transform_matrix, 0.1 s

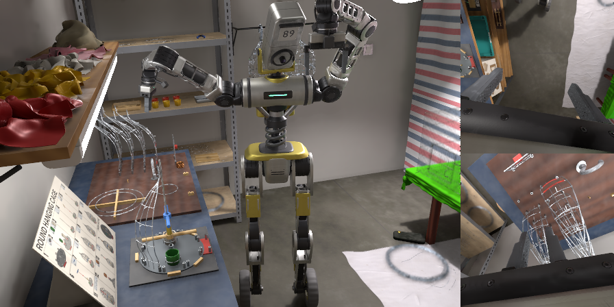R -97 -602 297, -1 -17 -99, 100 -6 0, 27. L 379 136 531, 0 0 -100, 0 100 0, 110. Base. Camera 1692 -132 791, -92 -5 -38, -3 100 -6
right matrix: 0.056 0.998 -0.010 -0.097 0.985 -0.056 -0.166 -0.602 -0.166 -0.001 -0.986 0.297; gripper: 0.027
left matrix: -1.000 0.000 0.000 0.379 0.000 1.000 0.000 0.136 0.000 0.000 -1.000 0.531; gripper: 0.110
base: 0.000 0.000 0.000

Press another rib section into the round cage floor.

right matrix: -0.011 1.000 0.001 -0.103 0.986 0.011 -0.166 -0.616 -0.166 -0.001 -0.986 0.285
